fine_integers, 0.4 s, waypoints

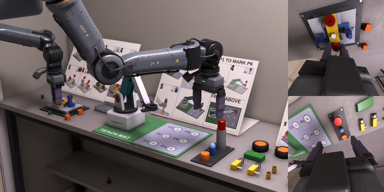R 538 -385 163, 0 0 -100, 0 -100 0, 94. L 346 344 56, 0 0 -100, -16 -99 0, 30. Base. Camera -559 -1399 732, 59 74 -33, 77 -63 -3
53763,-38518,16341,-31410,0,0,9400,34580,34404,5611,31296,-2579,17,2952,0,0,0

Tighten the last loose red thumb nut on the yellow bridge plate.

53757,-38539,16316,-31416,1,2,9400,34503,34406,5557,29914,9534,20,2951,5,23,4
